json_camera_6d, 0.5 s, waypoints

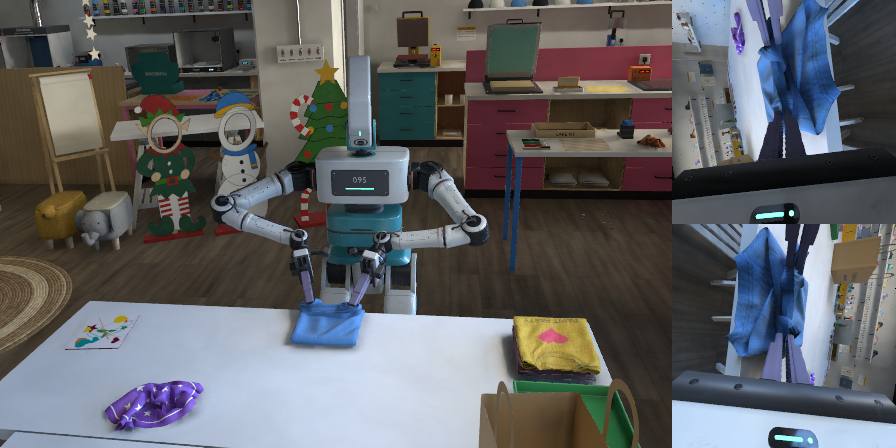R -82 243 1950, 17 72 -67, -11 -66 -74, 7. L 53 246 1927, -40 72 -57, 11 65 75, 5. Base. Camera 1725, -4 -93 -35
{"right": {"position": [-0.082, 0.243, 1.950], "rotation": [0.979, -0.203, 0.029, -0.115, -0.659, -0.744], "gripper": 0.007}, "left": {"position": [0.053, 0.246, 1.927], "rotation": [-0.908, -0.236, 0.345, 0.114, 0.654, 0.748], "gripper": 0.005}, "base": [0.000, 0.000, 0.000]}

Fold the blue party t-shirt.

{"right": {"position": [-0.082, 0.243, 1.950], "rotation": [0.979, -0.203, 0.028, -0.116, -0.660, -0.743], "gripper": 0.026}, "left": {"position": [0.053, 0.246, 1.927], "rotation": [-0.907, -0.241, 0.347, 0.110, 0.657, 0.746], "gripper": 0.026}, "base": [0.000, 0.000, 0.000]}
